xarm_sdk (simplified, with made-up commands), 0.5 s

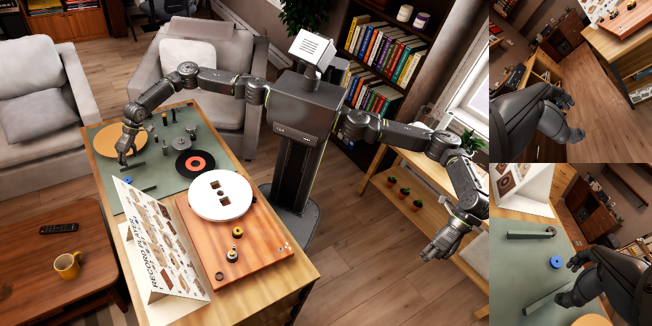R 491 -574 78, -1 0 -100, 100 -1 -1, 48, tips 13 9 105, 20 69 105, 5 70 105, -8 33 55, -18 33 50. L 402 566 176, 0 0 -100, -94 35 0, 43, tips 12 -12 104, 20 -67 105, 5 -67 105, -8 -34 56, -18 -33 50. Base. Camera 1131 220 1067, -63 -27 -73, -45 89 6
right.set_servo_cartesian([491.2, -574.1, 77.8, -179.4, -0.1, 89.5])
right.set_gripper_position(504)
right.move_thumb(12.6, 9.1, 104.7)
right.move_index(19.9, 69.5, 105.5)
right.move_middle(5.2, 69.6, 105.0)
right.move_ring(-8.4, 33.4, 55.1)
right.move_little(-17.6, 33.2, 49.8)
left.set_servo_cartesian([401.7, 565.5, 176.0, -179.9, 0.1, -110.3])
left.set_gripper_position(449)
left.move_thumb(12.4, -12.0, 104.5)
left.move_index(20.1, -67.0, 104.8)
left.move_middle(5.1, -67.3, 105.0)
left.move_ring(-8.0, -33.8, 55.5)
left.move_little(-17.6, -33.2, 50.2)
base.move(0.0, 0.0, 0.0)

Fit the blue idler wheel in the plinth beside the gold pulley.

right.set_servo_cartesian([551.4, -552.7, 47.7, -179.8, 0.0, 100.5])
right.set_gripper_position(513)
right.move_thumb(12.7, 8.4, 104.6)
right.move_index(19.9, 70.0, 105.5)
right.move_middle(5.2, 69.8, 104.5)
right.move_ring(-8.4, 33.4, 54.8)
right.move_little(-17.4, 33.2, 49.9)
left.set_servo_cartesian([401.4, 565.5, 175.7, -179.9, 0.0, -110.3])
left.set_gripper_position(451)
left.move_thumb(12.4, -11.9, 104.5)
left.move_middle(5.1, -67.1, 105.0)
left.move_ring(-8.0, -33.8, 55.6)
left.move_little(-17.4, -33.3, 50.3)
